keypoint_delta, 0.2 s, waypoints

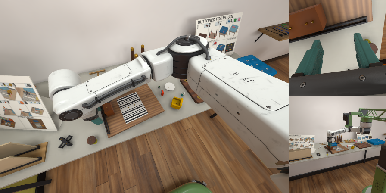R -219 447 178, 1 100 1, 37 0 -93, 57. Base. Head -20 57. Camera 558, 0 84 54, 100 0 0

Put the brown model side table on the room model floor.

R481516454499501501497501500 B500500500
